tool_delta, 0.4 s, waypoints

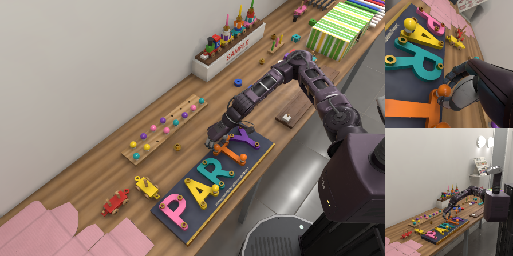R 87 919 624, 0 100 0, -91 0 -41, 23, tips 12 20 104, 20 55 105, 5 56 105, -9 35 47, -18 35 43. Base. Camera 994, 0 79 61, 100 1 0

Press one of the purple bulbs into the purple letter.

R460515460500500500530t500487500i500517500m500517500r500499505l500499504 B500500500
